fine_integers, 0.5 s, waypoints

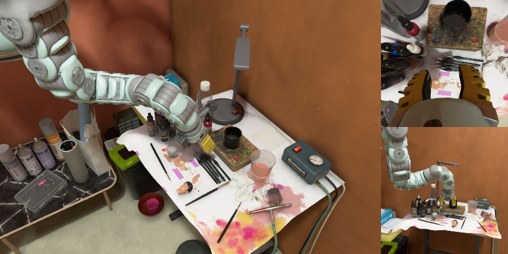R 473 258 786, 0 40 -92, 100 3 1, 52. Camera 859 -178 1406, -50 52 -69, 72 70 0
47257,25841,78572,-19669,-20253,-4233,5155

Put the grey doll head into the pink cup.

39411,20536,76660,-16100,-23100,-3041,5021
